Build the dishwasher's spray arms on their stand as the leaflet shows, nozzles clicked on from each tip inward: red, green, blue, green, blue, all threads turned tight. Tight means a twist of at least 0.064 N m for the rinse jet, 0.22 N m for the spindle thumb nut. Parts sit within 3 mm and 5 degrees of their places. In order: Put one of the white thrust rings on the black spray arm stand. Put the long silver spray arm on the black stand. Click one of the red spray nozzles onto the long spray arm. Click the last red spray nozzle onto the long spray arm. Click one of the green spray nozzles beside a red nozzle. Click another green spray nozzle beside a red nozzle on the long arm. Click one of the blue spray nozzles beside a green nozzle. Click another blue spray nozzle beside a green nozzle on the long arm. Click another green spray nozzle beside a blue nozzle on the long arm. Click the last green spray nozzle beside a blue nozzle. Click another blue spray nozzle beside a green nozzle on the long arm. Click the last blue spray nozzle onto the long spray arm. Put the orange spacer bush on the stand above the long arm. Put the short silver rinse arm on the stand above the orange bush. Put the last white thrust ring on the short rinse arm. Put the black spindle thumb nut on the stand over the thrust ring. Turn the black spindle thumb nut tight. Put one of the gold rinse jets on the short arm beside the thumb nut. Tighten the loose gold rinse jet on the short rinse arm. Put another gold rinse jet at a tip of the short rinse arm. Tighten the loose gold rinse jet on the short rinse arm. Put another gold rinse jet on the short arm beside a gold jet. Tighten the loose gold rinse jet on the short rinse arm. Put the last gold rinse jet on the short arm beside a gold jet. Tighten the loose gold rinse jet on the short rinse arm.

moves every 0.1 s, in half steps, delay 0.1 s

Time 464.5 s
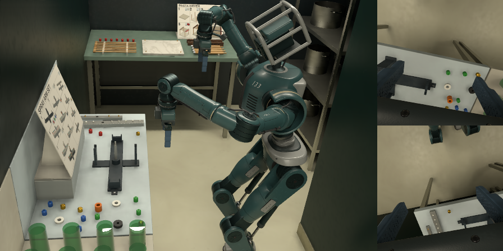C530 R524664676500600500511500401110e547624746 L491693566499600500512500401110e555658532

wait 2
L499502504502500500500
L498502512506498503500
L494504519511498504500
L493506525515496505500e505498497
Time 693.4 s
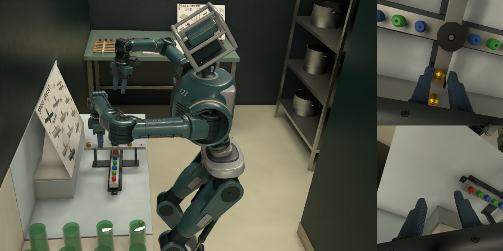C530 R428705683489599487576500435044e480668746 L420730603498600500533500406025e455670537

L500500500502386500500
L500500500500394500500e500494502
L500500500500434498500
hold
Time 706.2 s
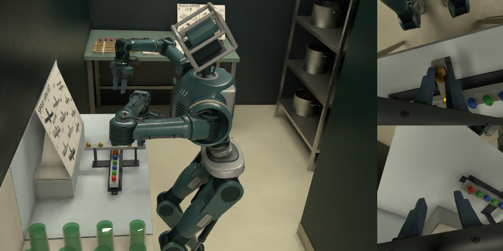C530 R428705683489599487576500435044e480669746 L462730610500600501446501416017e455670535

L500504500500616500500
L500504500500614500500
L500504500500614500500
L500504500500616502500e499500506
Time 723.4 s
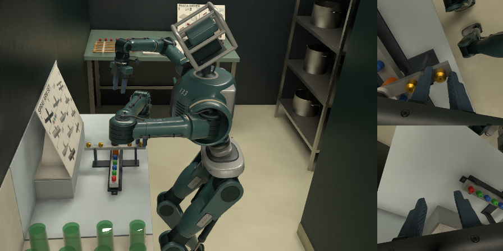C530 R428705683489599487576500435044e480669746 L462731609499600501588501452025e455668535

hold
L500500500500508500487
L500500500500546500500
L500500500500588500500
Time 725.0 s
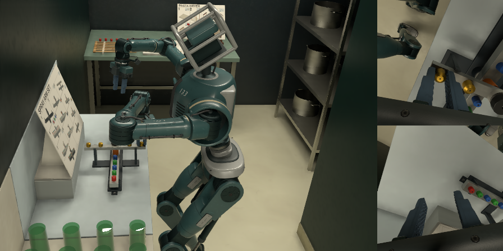C530 R428705683489599487576500435044e480669746 L462731610499600501401500487017e455670535

L500502500500610502500e500496502
L500502500500610500500
L500500500500610500500
L500500500500602500500
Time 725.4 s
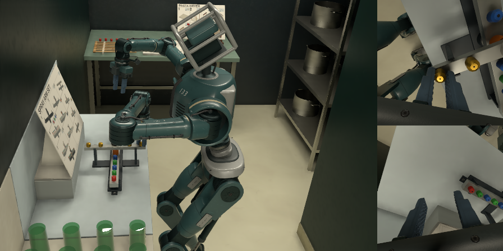C530 R428705683489599487576500435044e480669746 L462731610499600501423499564017e455670535

L500500500500564502500
L500500500500524502500
hold
hold
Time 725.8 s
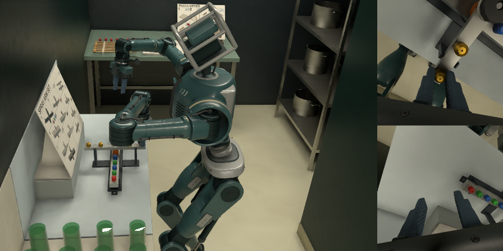C530 R428705683489599487576500435044e480669746 L462731610499600500454499589017e455671535

L500500500500544500500
L500500500500588500500
L498500500500602500500e501496496
L498500500500598500500
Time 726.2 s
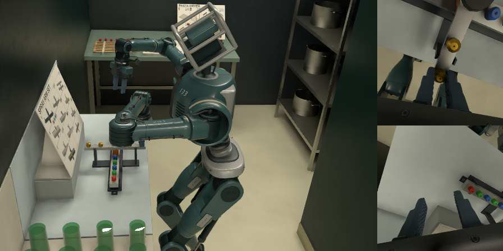C530 R428705683489599487576500435044e480669746 L462731609499600500493499600018e455671535

L500500500500562500500
L502500500500522500500
hold
hold
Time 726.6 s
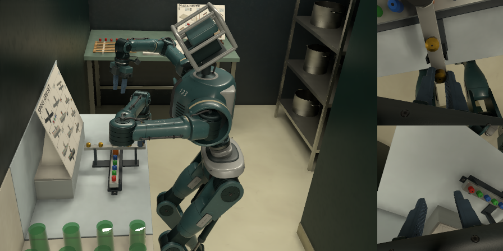C530 R428705683489599487576500435044e480669746 L462731610499600501530500596017e455671535

L500500500500500500527
hold
hold
hold
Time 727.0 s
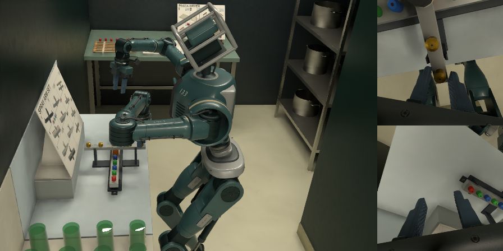C530 R428705683489599487576500435044e480669746 L462731610499600501530500596036e455671535

hold
hold
L500484498
L499456494
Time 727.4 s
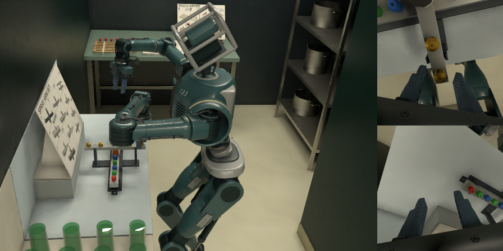C530 R428705683489599487576500435044e480669746 L462729609499600501530500596044e455670535

L497438475500486498500
L492436447499458496500
L488446428499438496500
L488460426499430496500e547472428
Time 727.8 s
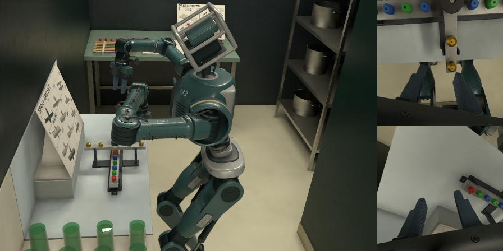C530 R428705683489599487576500435044e480669746 L461716599501600501503499600044e461664524

L491472431499426496500
L490478437499426494500
L490482439501426494500
L489484441501426496500
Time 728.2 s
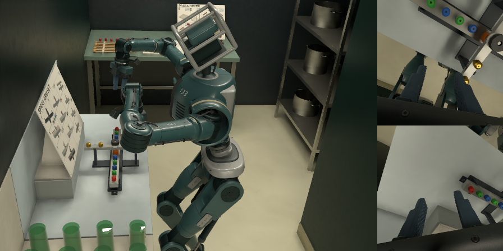C530 R428705683489599487576500435044e480669746 L458711585504600503449499586044e472661510

L491486443501426496500
L490488445503426496500e556496452
L490490445503426496500
L490488445502426498500
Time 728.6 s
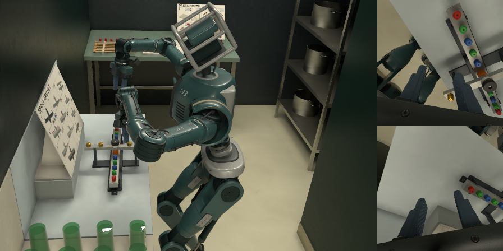C530 R428705683489599487576500435044e480669746 L456708573504600508411500545044e484661500

L488490445502426498500
L488490445504426499500
L489490443504426499500
L488490438502426500500
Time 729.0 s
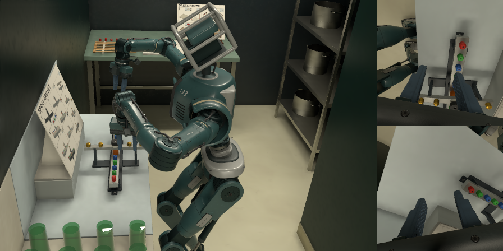C530 R428705683489599487576500435044e480669746 L454706560499599512400500490044e497663492

L486492436502426500500e558504477
L485494432504428503500
L484492424504428503500
L482492413502426502500
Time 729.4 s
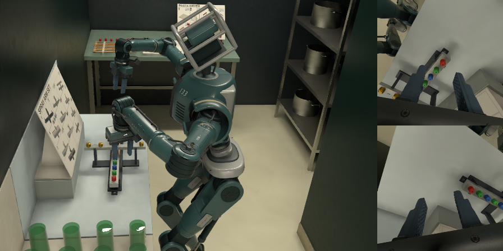C530 R428705683489599487576500435044e480669746 L451704545491599513421500439044e509665487

L484498415502440502500
L486504428500466502500
L491506451500486502500
L496504479500496500500
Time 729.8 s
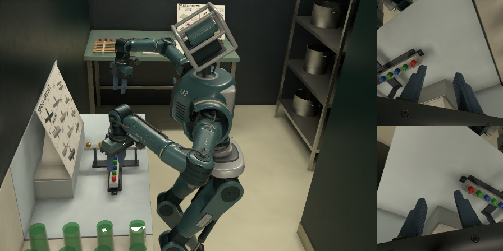C530 R428705683489599487576500435044e480669746 L448704529486598510443500418044e518669486

hold
hold
hold
hold
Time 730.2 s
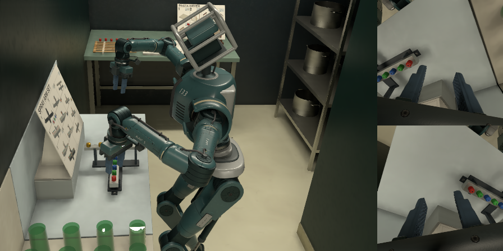C530 R428705683489599487576500435044e480669746 L448705529486598510443500418044e518669486

L500500500
hold
hold
hold
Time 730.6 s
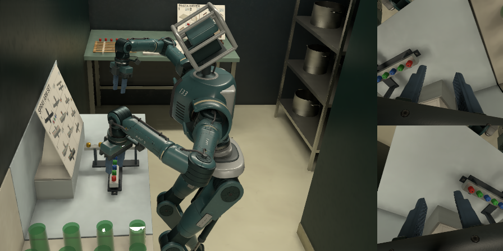C530 R428705683489599487576500435044e480669746 L448705529486598510443500418044e518669486

hold
hold
hold
hold
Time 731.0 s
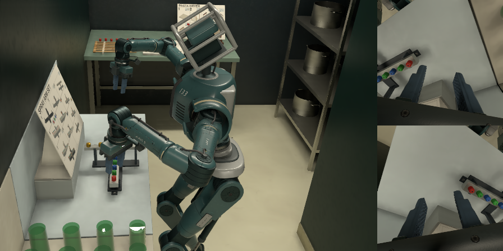C530 R428705683489599487576500435044e480669746 L448705529486598510443500418044e518669486

done
